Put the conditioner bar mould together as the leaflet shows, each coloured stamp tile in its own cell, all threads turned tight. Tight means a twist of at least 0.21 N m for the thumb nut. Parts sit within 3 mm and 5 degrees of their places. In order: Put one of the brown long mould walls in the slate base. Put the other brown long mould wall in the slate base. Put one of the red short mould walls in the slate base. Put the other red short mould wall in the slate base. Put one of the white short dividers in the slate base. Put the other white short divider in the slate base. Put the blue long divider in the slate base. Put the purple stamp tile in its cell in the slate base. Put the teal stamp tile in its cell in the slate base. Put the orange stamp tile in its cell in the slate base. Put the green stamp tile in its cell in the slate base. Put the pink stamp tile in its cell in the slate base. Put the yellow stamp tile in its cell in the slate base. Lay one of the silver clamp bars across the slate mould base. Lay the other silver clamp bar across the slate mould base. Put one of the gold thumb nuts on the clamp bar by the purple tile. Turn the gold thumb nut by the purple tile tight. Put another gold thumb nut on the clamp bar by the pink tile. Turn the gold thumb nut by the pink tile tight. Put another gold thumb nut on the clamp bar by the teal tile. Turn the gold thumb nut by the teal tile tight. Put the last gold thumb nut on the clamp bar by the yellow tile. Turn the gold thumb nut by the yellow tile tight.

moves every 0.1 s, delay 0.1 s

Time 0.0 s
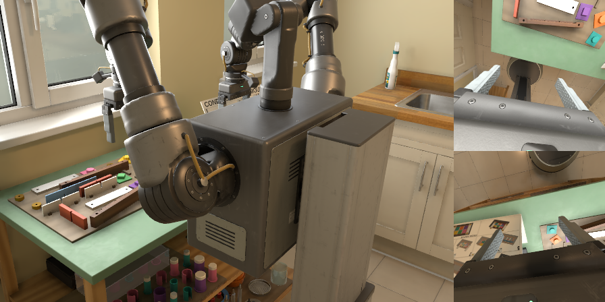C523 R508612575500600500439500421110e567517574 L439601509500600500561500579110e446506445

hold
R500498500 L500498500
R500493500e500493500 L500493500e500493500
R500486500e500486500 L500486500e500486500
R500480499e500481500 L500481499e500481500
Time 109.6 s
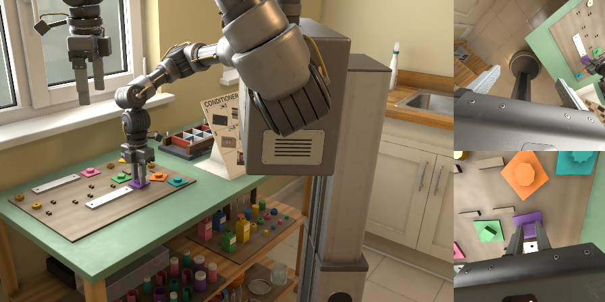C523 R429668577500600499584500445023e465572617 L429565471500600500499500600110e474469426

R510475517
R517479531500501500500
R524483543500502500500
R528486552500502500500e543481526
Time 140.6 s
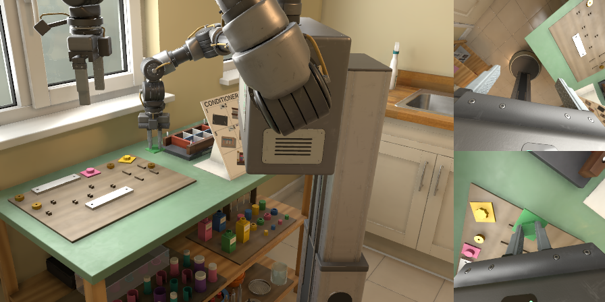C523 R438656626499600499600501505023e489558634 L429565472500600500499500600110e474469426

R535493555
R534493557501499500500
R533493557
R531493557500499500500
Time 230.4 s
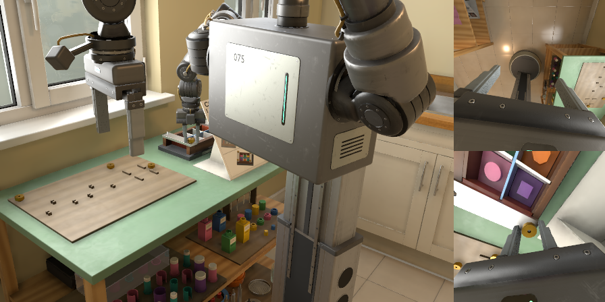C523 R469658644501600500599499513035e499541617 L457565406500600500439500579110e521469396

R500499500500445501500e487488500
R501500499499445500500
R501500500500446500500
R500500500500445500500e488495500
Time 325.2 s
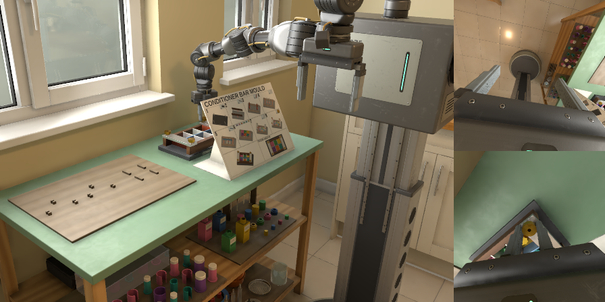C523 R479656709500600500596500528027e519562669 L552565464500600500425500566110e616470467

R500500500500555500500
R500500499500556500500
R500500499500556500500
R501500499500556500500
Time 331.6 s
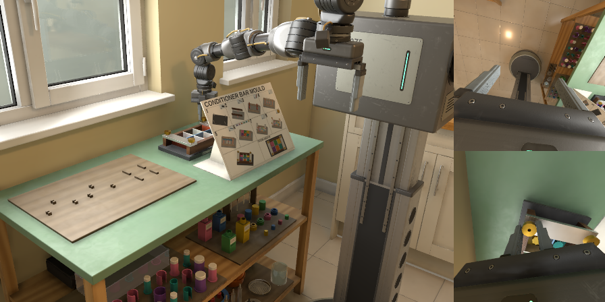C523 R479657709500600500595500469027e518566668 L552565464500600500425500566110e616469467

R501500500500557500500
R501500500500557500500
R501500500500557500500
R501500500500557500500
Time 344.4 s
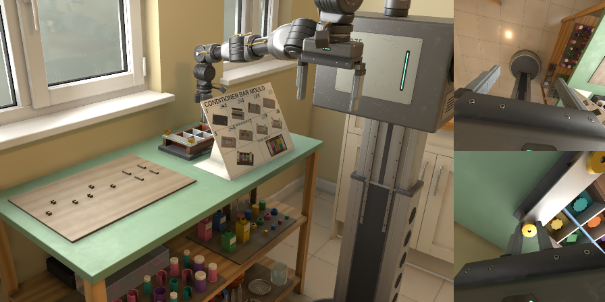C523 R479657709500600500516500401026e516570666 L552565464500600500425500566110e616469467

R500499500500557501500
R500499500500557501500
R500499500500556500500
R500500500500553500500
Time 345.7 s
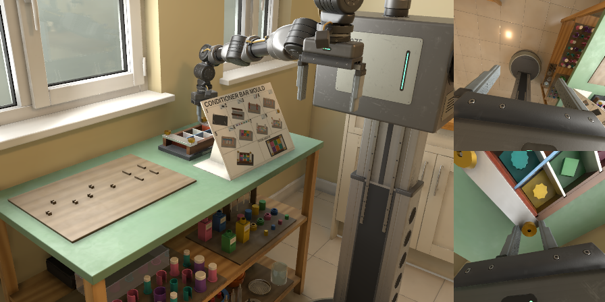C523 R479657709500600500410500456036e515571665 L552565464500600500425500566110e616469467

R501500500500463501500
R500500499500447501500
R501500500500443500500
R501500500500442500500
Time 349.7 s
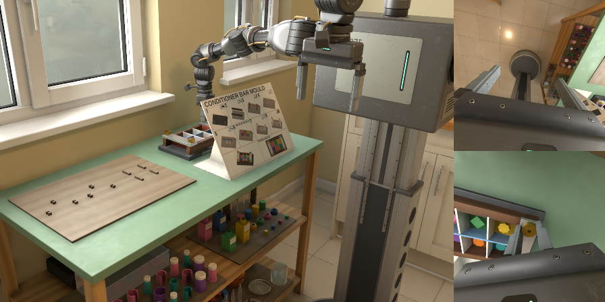C523 R479657709500600500529500596026e519562669 L552565464500600500425500566110e616469467

R501500499500558500500
R501500499500557500500
R501500499500557500500
R501500499500558500500
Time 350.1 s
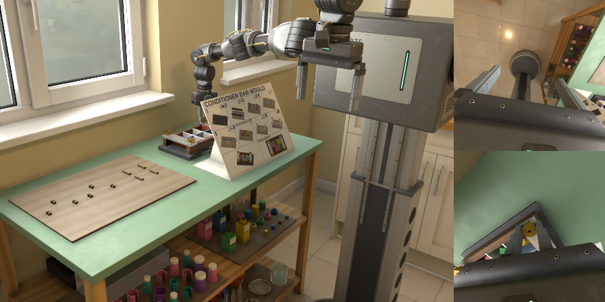C523 R479657709500600500592500539026e518567668 L552565464500600500425500566110e616469467

R501500499500558500500
R501500499500558500500
R500500499500557500500
R500500499500557500500
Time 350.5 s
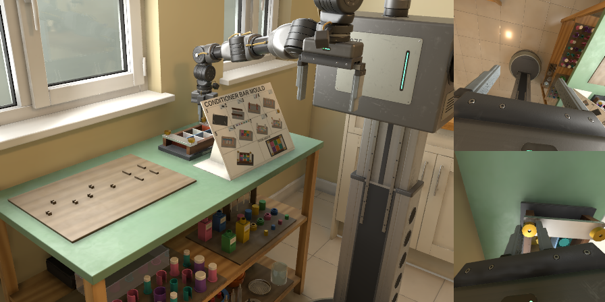C523 R479658709500600500588500453026e517570666 L552565464500600500425500566110e616469467

R500500499500557500500
R500500499499557500500
R500500499500558500500
R500500499500558500500
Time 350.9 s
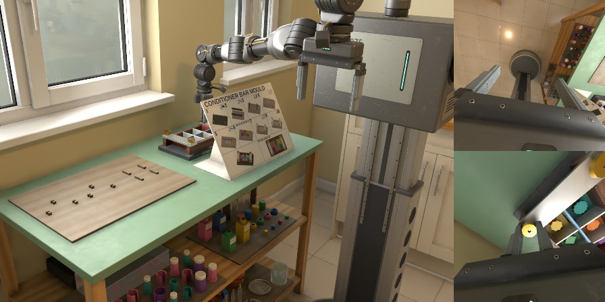C523 R479658709500600500521500402026e515571665 L552565464500600500425500566110e616469467

R500500500500558501500
R500500500500545501500
R500500500500522500500
R500500500500507500500
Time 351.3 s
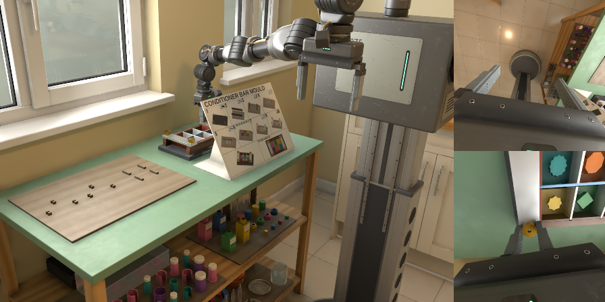C523 R479658709500600500445500417027e517572666 L552565464500600500425500566110e616469467

hold
hold
hold
R499500500500501500510
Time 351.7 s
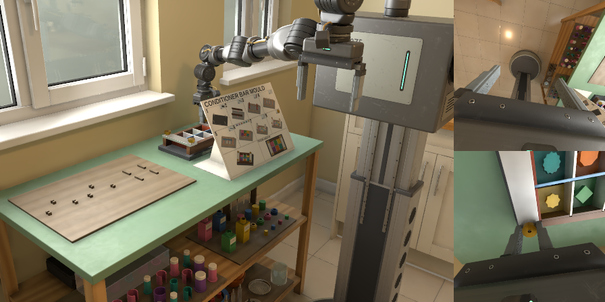C523 R479658709500600500440500420027e516572666 L552565464500600500425500566110e616469467

hold
hold
hold
R501496500
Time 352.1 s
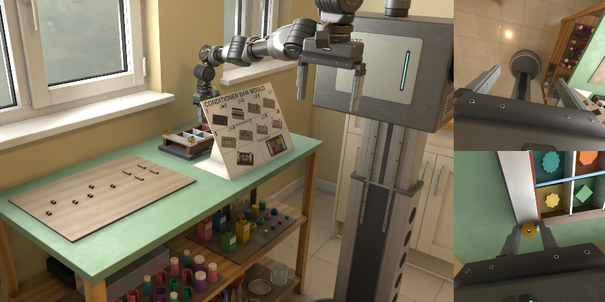C523 R479658709500600500440500420037e516572665 L552565464500600500425500566110e616469467

R501492500
R500488499
R497484500501499501500
R495483499e508487507
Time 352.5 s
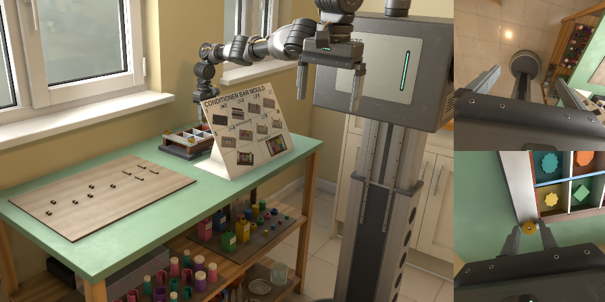C523 R479655709500600500440500420037e518571667 L552565464500600500425500566110e616469467

R497484496499500500500e503482505
R492479489499499499500e502480505
R480468482500497500500e500473506
R472463475500496500523e493467503
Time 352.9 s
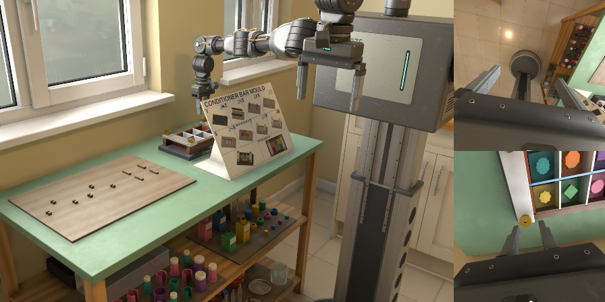C523 R476647707500600500441500420037e520565669 L552565464500600500425500566110e616469467

R470465472499497500500e486467498
R471471474499497500500e482473494
R476479479500497500500e485479494
R483489485500498500500e489486494
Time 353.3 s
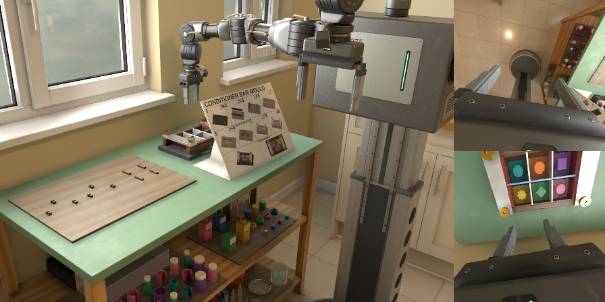C523 R464631695500600500445500417060e516551669 L552565464500600500425500566110e616469467

R489497491e491493496
R495501496500499500500e495496498
hold
R500500500
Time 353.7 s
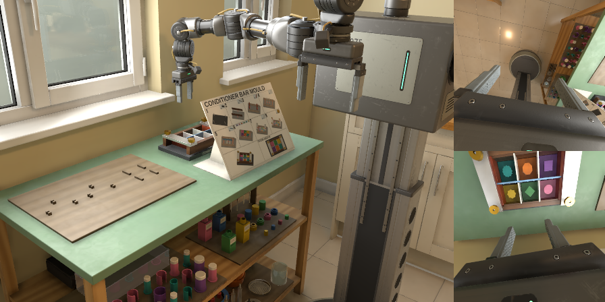C523 R459629690500600500447500415060e512547667 L552565464500600500425500566110e616469467

hold
hold
hold
hold
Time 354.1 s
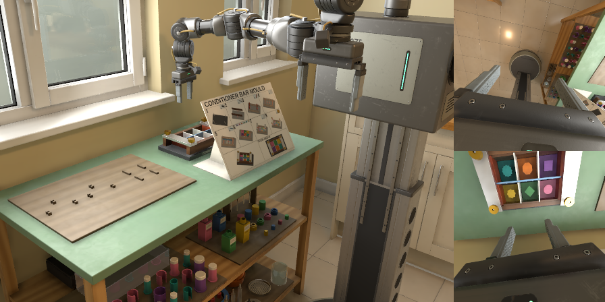C523 R458629690500600500447500415060e512547667 L552565464500600500425500566110e616469467

hold
hold
hold
hold
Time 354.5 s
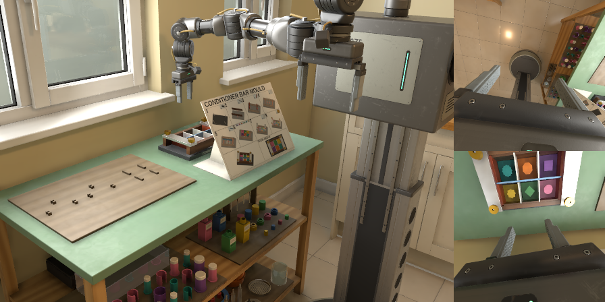C523 R458629691500600500447500415060e512547667 L552565464500600500425500566110e616469467

done
